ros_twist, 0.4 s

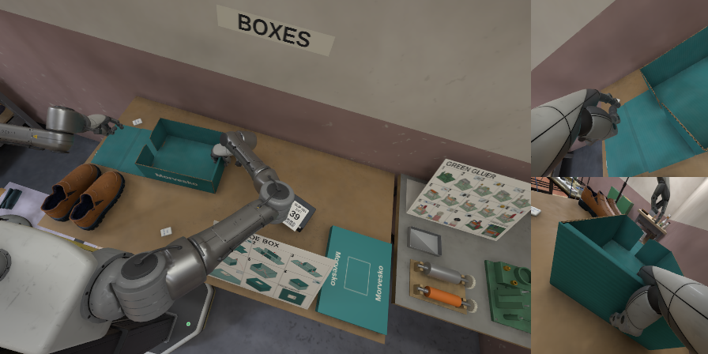R 626 -196 51, 0 0 -100, -3 100 0, 5, tips 16 36 134, 25 56 136, 7 57 134, -11 57 132. L 541 236 187, -11 -2 -99, -98 -15 11, 0, tips 27 -86 102, 31 -119 131, 5 -44 70, -11 -41 63. Base. Camera 97 -447 1062, 46 3 -89, 23 -97 9

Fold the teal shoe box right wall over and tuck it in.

right_twist: {linear: {x: 0.000, y: 0.074, z: 0.001}, angular: {x: 0.00, y: 0.00, z: 0.00}}
right_gripper: {position: 0.000}
right_thumb: {thumb_x: 0.000, thumb_y: 0.000, thumb_z: -0.002}
right_index: {index_x: 0.000, index_y: 0.000, index_z: 0.000}
right_middle: {middle_x: 0.000, middle_y: 0.000, middle_z: 0.000}
right_ring: {ring_x: 0.000, ring_y: 0.000, ring_z: 0.000}
left_twist: {linear: {x: 0.022, y: 0.212, z: -0.010}, angular: {x: -0.28, y: 0.25, z: -0.17}}
left_gripper: {position: 0.000}
left_thumb: {thumb_x: 0.000, thumb_y: 0.000, thumb_z: 0.000}
left_index: {index_x: 0.000, index_y: 0.000, index_z: 0.000}
left_middle: {middle_x: 0.000, middle_y: 0.000, middle_z: 0.000}
left_ring: {ring_x: 0.000, ring_y: 0.000, ring_z: 0.000}
cmd_vel: {linear: {x: 0.000, y: 0.000}, angular: {z: 0.000}}
